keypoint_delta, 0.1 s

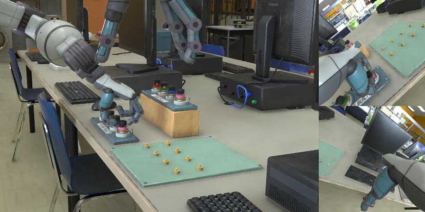R -23 86 750, 0 100 0, 98 0 20, 119, tips 21 -14 152, 30 130 154, 6 130 155. L -116 388 1363, 4 100 1, -99 4 -17, 15, tips 24 -33 133, 26 -83 135, 9 -55 93. Base. Camera 428, 0 23 97, 100 -1 0

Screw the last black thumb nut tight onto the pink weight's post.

R501500500499501500499501500 L502500509495500500504500501t499499500i500500500m500500500 B500500500
